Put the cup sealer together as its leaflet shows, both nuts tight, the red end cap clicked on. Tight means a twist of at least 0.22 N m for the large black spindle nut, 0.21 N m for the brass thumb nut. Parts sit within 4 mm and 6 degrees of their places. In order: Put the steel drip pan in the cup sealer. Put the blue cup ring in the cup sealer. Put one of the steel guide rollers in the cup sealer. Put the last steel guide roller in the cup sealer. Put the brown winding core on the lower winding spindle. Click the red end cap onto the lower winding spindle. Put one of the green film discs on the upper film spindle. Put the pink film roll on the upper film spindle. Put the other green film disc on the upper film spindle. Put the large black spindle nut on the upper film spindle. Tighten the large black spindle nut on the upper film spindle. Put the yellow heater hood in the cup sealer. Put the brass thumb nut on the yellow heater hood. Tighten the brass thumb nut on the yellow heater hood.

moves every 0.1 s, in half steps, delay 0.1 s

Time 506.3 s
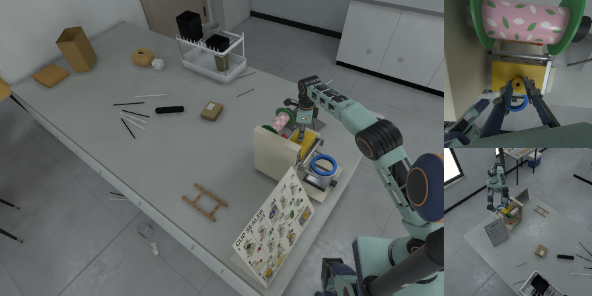C552 R556746448500600499541501591029e585661367

R500500500500584498500
R500500500500542498500
hold
hold
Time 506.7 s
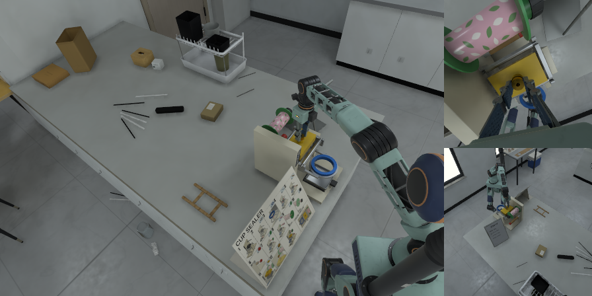C552 R556746448500600499579501561029e582662366

R500500500502500500510
hold
hold
hold
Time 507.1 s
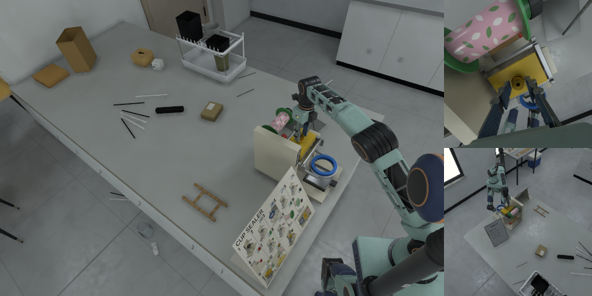C552 R556746448500600499579500561039e582662366

R500498500500492500500
R500498500500454500500
R500500500498412500500
R502502500498394500500
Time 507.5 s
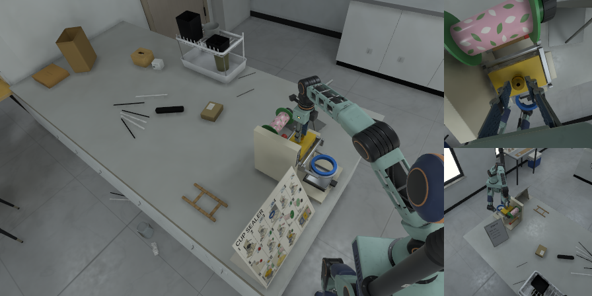C552 R556746448500600499563500578039e582661366

R500500500500390500500e514496505
R500500498500392500500
R500500500500392500500
R500500502500392500500
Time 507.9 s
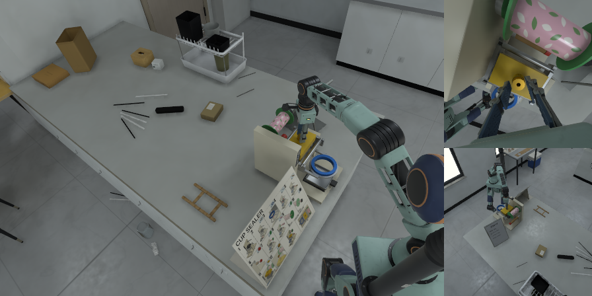C552 R556746448501600499495501600039e586661368

R500500500498392500500
R500500500498392500500
R500500502498392502500
R500500500500390502500
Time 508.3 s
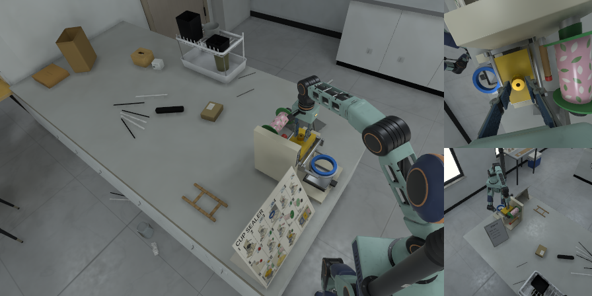C552 R556746448501600499424501565039e590660370

R500500500500392500500
R500500498500390500500
R500500500498392500500
R502500500498392500500
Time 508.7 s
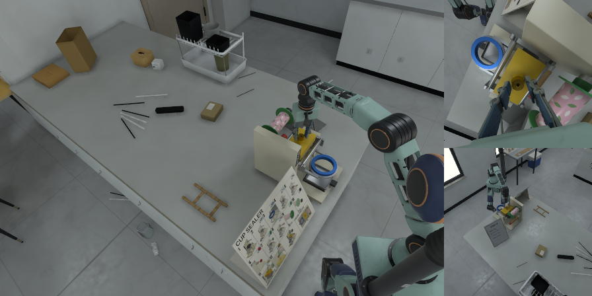C552 R556746448500600499403500477039e595659372

R500500500500390500500
R500502500500390500500
R500500500500392500500
R500500500498392500500
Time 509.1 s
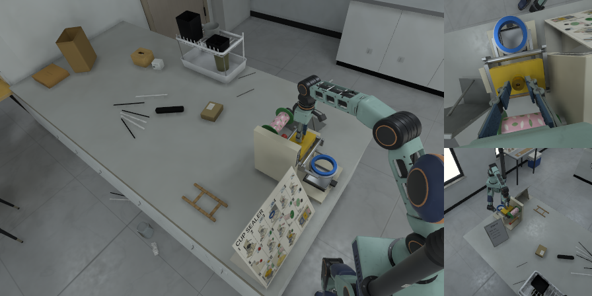C552 R556746448501600499452500413039e599660374

R500500500498392500500
R498500500500392502500
R500500500500390502500
R502500500500390500500
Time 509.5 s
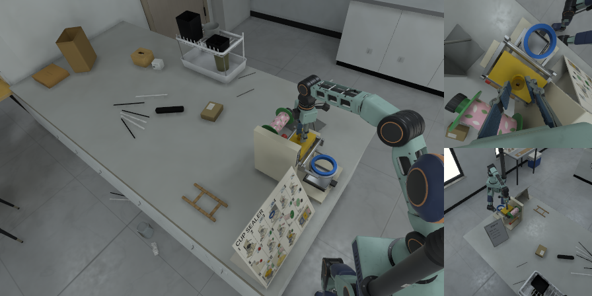C552 R556746448500600499531499405039e603661376

R500500500500392500500
R498500500500392500500
R500500500500400500500
R500500500500438500500
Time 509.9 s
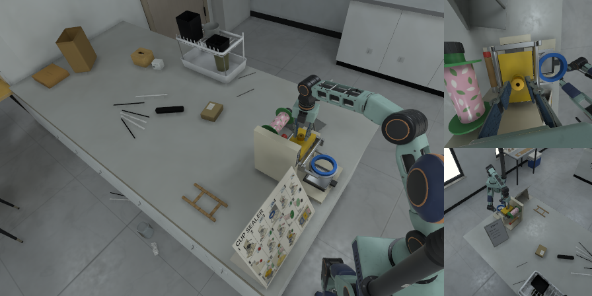C552 R556746448500600499591499458039e607662379

R500500500500478500500
hold
R500500500500502500475
hold
